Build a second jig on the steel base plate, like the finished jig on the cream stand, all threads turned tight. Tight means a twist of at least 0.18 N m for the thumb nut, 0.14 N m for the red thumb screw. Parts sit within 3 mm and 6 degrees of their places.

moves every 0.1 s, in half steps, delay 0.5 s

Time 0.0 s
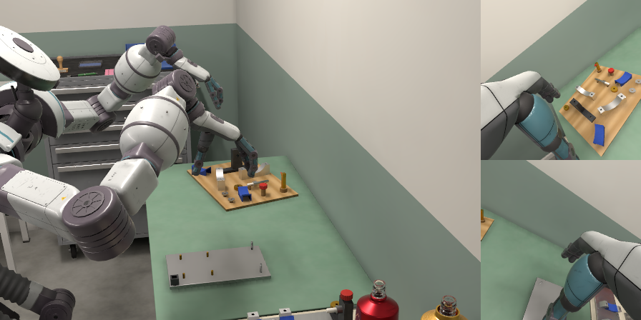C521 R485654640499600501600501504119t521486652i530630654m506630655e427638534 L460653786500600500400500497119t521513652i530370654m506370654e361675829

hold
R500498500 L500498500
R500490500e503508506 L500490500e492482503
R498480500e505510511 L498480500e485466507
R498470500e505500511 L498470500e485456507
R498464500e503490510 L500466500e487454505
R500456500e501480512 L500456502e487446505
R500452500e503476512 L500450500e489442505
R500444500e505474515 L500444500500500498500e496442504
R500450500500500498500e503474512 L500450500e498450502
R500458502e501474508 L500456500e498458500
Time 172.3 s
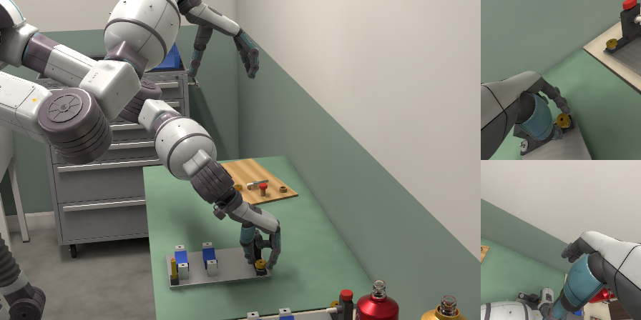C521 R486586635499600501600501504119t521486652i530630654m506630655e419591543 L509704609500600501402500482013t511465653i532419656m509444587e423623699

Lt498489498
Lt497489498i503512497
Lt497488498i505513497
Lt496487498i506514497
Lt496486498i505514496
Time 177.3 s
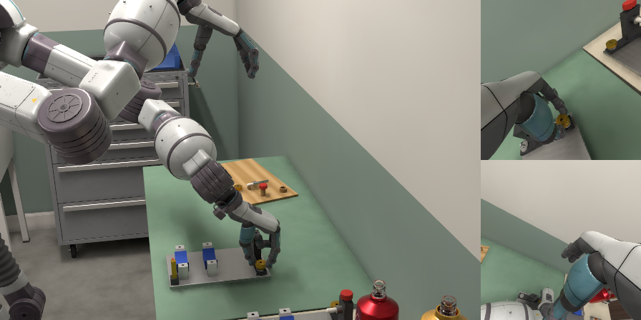C521 R486586635499600501600501504119t521486652i530630654m506630655e419591543 L509704608500600501402500482005t510459653i534424656m509444587e423623699

L500502500t500505500i499496500
Lt508509500i492492500
Lt515510500i486491500
Lt516508500i485493500
Lt511501499i490499499
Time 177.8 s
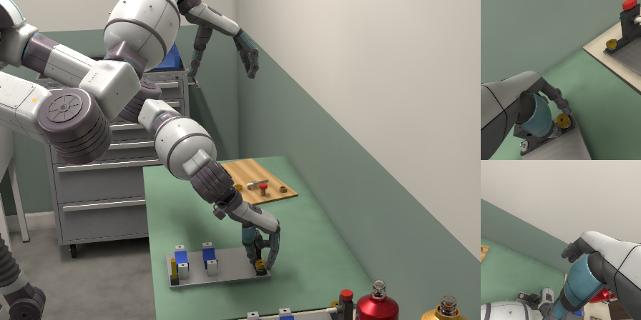C521 R486586635499600501600501504119t521486652i530630654m506630655e419591543 L509704609500600501402500482001t502457653i541427656m509444587e423623699

Lt506493499i496507499
Lt503487498i500513498
Lt499488498i501514498
Li502512497
Lt498489498i504512497
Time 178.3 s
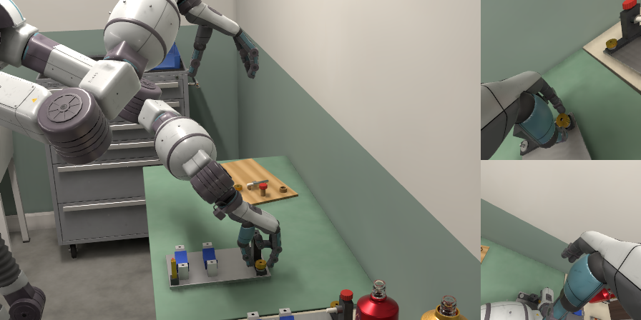C521 R486586635499600501600501504119t521486652i530630654m506630655e419591543 L509704609500600501402500482017t518468653i526417656m509444587e423624699

Lt497488497i505513496
Lt496487498i505513497
Lt496486498i505514497
Lt497485498i505515496
Lt498485498i503515496
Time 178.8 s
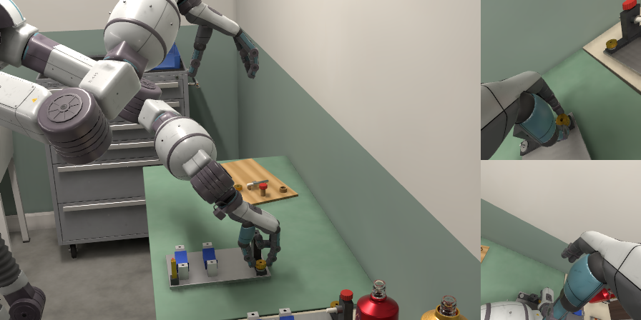C521 R486586635499600501600501504119t521486652i530630654m506630655e419591543 L509704609500600501402500482010t519463653i525421656m509444587e423623699

Lt500485498i501515496
Lt496497500i503504500
Lt496500500i504501500
Lt495502500i504499500
Lt498504500i501497499
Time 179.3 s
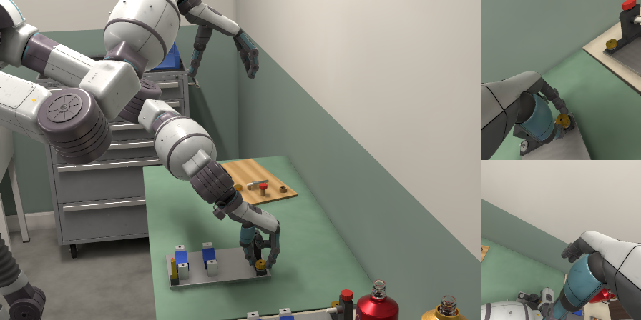C521 R486586635499600501600501504119t521486652i530630654m506630655e419591543 L509704608500600501402500482003t509458653i536425656m509444587e423623699

Lt505508500i496493500
Lt513510500i488491500
Lt517509500i484492500
Lt513504500i487497500
Lt508496499i494504499
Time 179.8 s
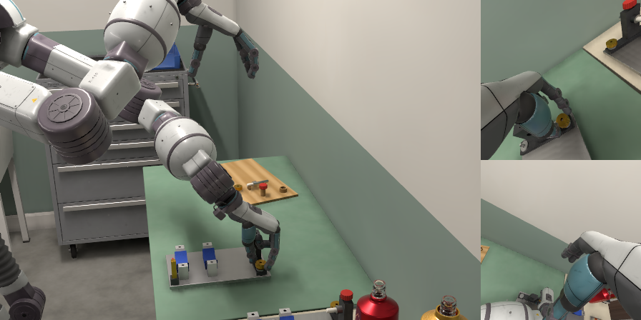C521 R486586635499600501600501504119t521486652i530630654m506630655e419591543 L509705609500600501402500482002t502458653i541427656m509444587e423624699

Lt504489498i499511498
Lt502486498i501514498
Lt499489498i502513498
Lt498489498i503512497
Lt496488497i504513496
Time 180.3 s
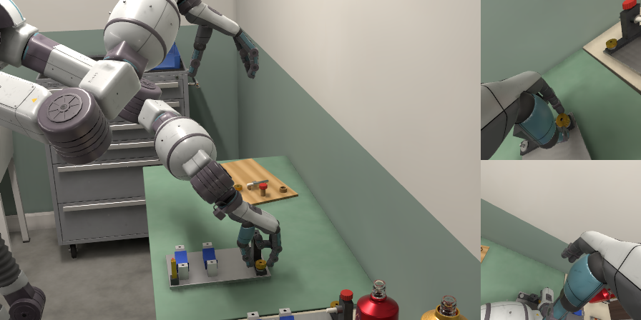C521 R486586635499600501600501504119t521486652i530630654m506630655e419591543 L509704609500600501402500482015t520467653i524418655m509444587e423624699

Lt496487497i505513496
Lt496486498i505514497
Lt497486498i505514497
Lt498485498i504515496
Lt499485498i502515496
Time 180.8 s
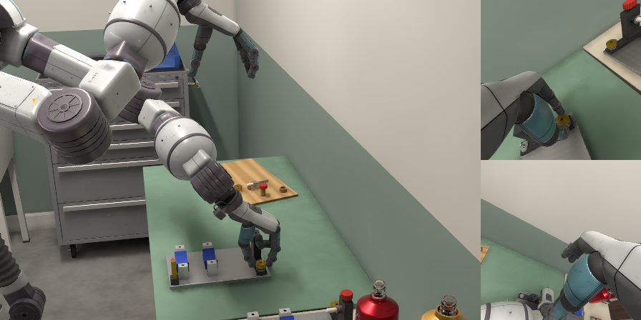C521 R486586635499600501600501504119t521486652i530630654m506630655e419591543 L509704609500600501402500482010t518463653i526421656m509444587e423623699

Li500515496
Lt496499500i503502500
Lt495502500i504499500
Lt496503500i503497500
Lt501506500i498494500
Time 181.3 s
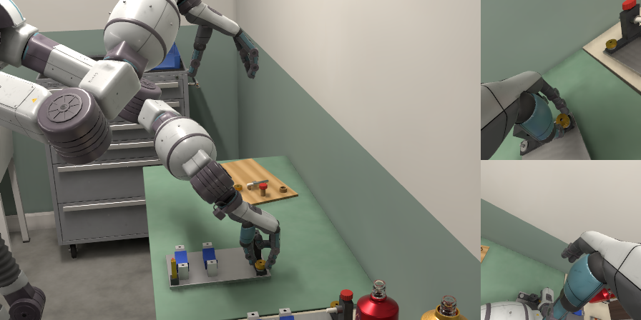C521 R486586635499600501600501504119t521486652i530630654m506630655e419591543 L509704608500600501402500482002t508457653i537426656m509444587e423624699

L500500500t510509500i491491500
Lt516510500i485491500
Lt516507500i486494500
Lt510500500i491501500
Lt505492499i497509499
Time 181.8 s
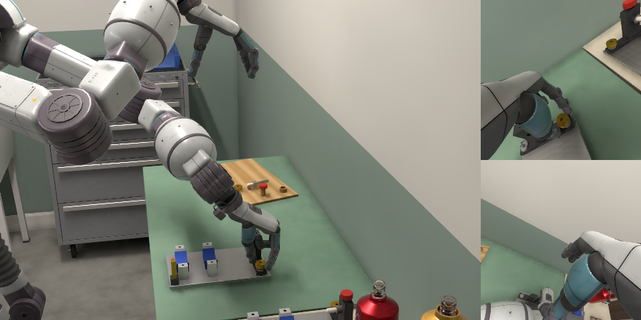C521 R486586635499600501600501504119t521486652i530630654m506630655e419591543 L509705609500600501402500482004t502459653i541425655m509444587e423624699

Lt502487498i500514498
Lt499488498i501513497
Lt498489498i502512497
Lt497489498i504512497
Lt496488497i505513496
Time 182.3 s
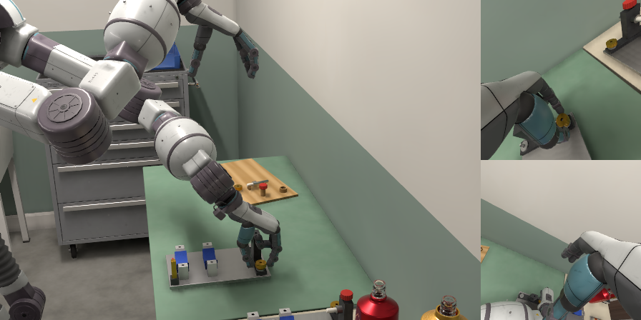C521 R486586635499600501600501504119t521486652i530630654m506630655e419591543 L509704609500600501402500482015t521467653i524418656m509444587e423624699

Lt496487497i505514496
Lt496486498i505514497
Lt497485498i504515497
Lt498485499i503515497
Lt501485498i501515496
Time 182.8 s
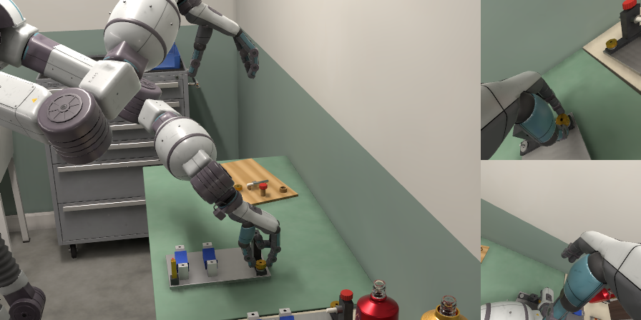C521 R486586635499600501600501504119t521486652i530630654m506630655e419591543 L509704609500600501402500482009t517463653i527421656m509444587e423624699

Lt496497500i503504499
Lt496500500i504501500
Lt495502500i504499500
Lt499505500i501496500
Lt506508500i494492500
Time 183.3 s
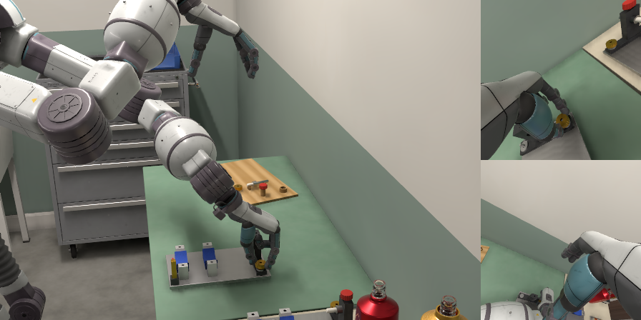C521 R486586635499600501600501504119t521486652i530630654m506630655e419591543 L509704608500600501402500482001t507457653i537427656m509444587e423623699

Lt514510500i487491500
Lt517508500i484493500
Lt512503499i488498499
Lt507495499i495506499
Lt503489498i499512498
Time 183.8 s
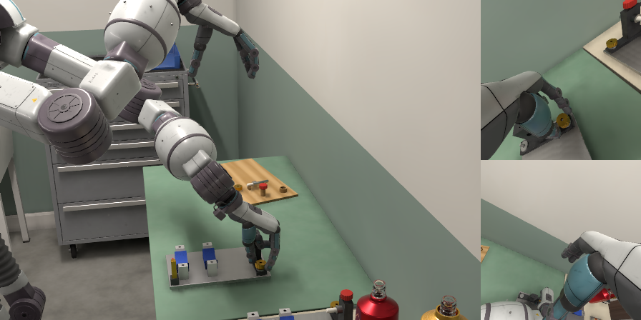C521 R486586635499600501600501504119t521486652i530630654m506630655e419591543 L509705609500600501402500482006t504461653i540424656m509444587e423624699

Lt502487498i501513498
Lt498489498i502512497
Lt497489498i503512497
Lt496488498i504513497
Lt496487497i505513496
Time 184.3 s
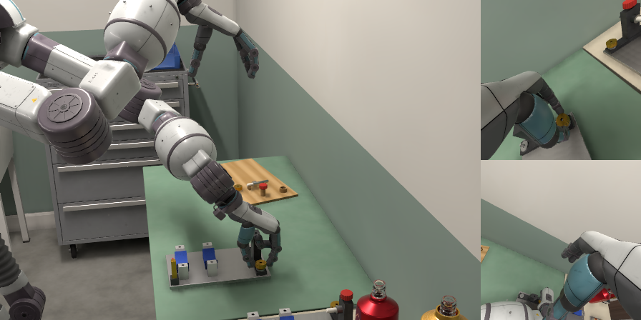C521 R486586635499600501600501504119t521486652i530630654m506630655e419591543 L509704609500600501402500482011t521464653i524420656m509444587e423624699

Lt496486497i506514496
Lt497485498i506515497
Lt498485498i504515497
Lt500485499i501515497
Li499514496
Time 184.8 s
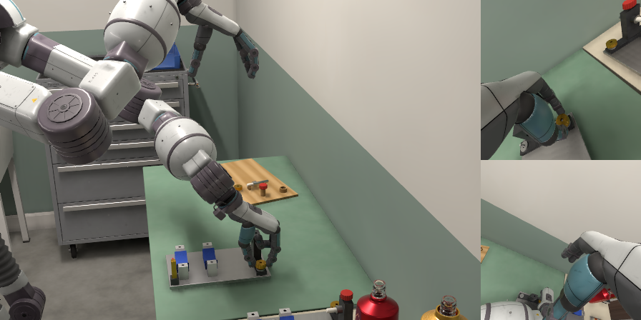C521 R486586635499600501600501504119t521486652i530630654m506630655e419591543 L509704608500600501402500482009t516462653i527422656m509444587e423623699

Lt496499500i503502499
Lt495502500i505499500
Lt497504500i503497500
Lt503507500i497494500
Lt511509500i489491500
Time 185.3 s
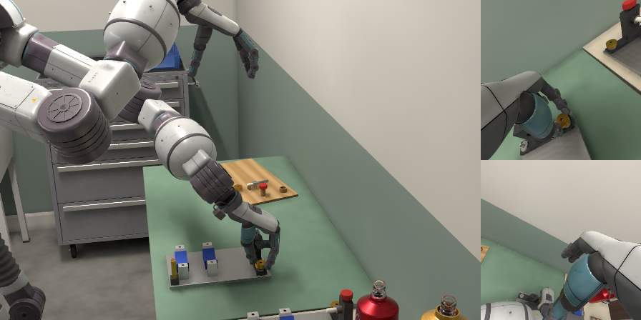C521 R486586635499600501600501504119t521486652i530630654m506630655e419591543 L509704608500600501402500482000t506456653i538428656m509444587e423623699

Lt516509500i484491500
Lt514505500i486496500
Lt508499499i492503499
Lt504491498i498510498
Lt503487497i501513497
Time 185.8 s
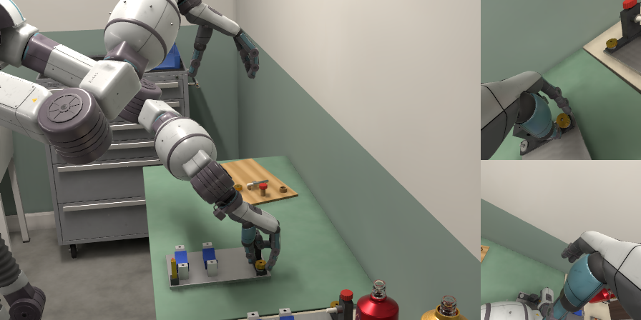C521 R486586635499600501600501504119t521486652i530630654m506630655e419591543 L509705609500600501402500482009t507462653i537422656m509444587e423624699

Lt499488498i502513498
Lt498489498
Lt497489498i504512497
Lt497488497i505513496
Lt496487497i506514496
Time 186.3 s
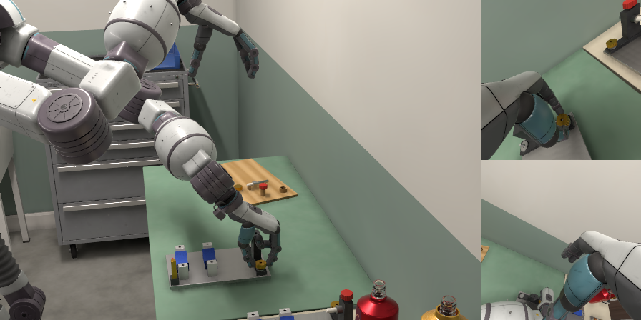C521 R486586635499600501600501504119t521486652i530630654m506630655e419591543 L509705609500600501402500482011t521464653i524421655m509444587e423624699

Lt496486498i505514497
Lt497485499i504515497
Lt499485499i502515497
Lt501485498i500515496
Lt497498499i503503499
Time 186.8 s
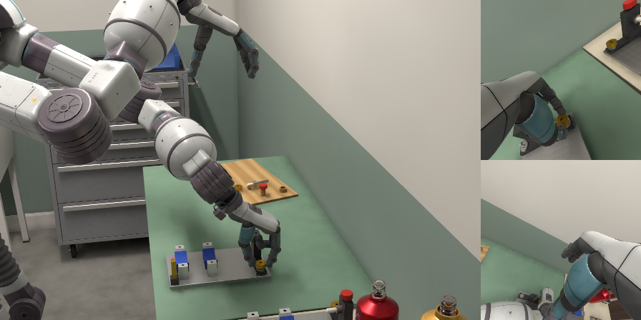C521 R486586635499600501600501504119t521486652i530630654m506630655e419591543 L509705609500600501402500482008t515462653i529422656m509444587e423624699

Lt495501500i504500500
Lt496503500i504498500
L500502500t500505500i500496500
Lt508508500i492492500
Lt515510500i486491500
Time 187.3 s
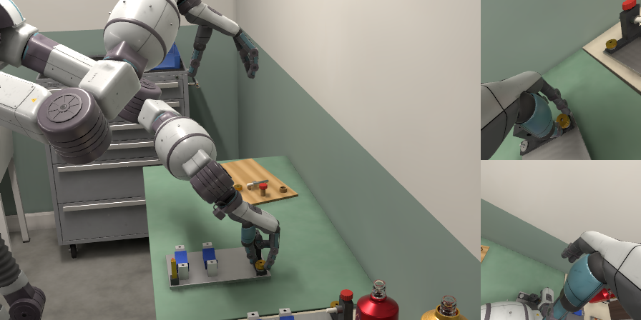C521 R486586635499600501600501504119t521486652i530630654m506630655e419591543 L509704608500600501402500482000t506456653i539428656m509444587e423624699

Lt516508500i484493500
Lt511502499i490499499
Lt506494499i496507499
Lt503487498i500513498
Lt499487498i501514497
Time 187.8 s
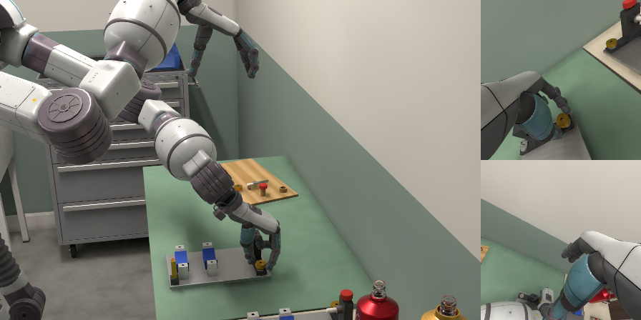C521 R486586635499600501600501504119t521486652i530630654m506630655e419591543 L509705609500600501402500482012t510464653i534420656m509444587e422624699

Li502512497
Lt497489498i503512497
Lt497488498i505513497
Lt496487498i506514497
Lt496486498i506514497
